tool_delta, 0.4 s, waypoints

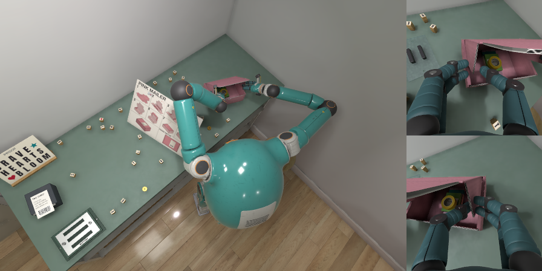R 418 1204 902, -46 65 60, 85 15 50, 0, tips 0 -9 144, 12 6 143, -12 8 145. L 215 1187 807, -1 66 75, 98 -14 14, 20, tips 0 19 145, 12 -18 146, -12 -18 147. Base. Camera 2133, 11 91 40, 99 -12 0

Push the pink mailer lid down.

R499500502500499500500t500509496i500495499m500498499 L496449470500481494502t500502500i500498500m500499500 B500500500
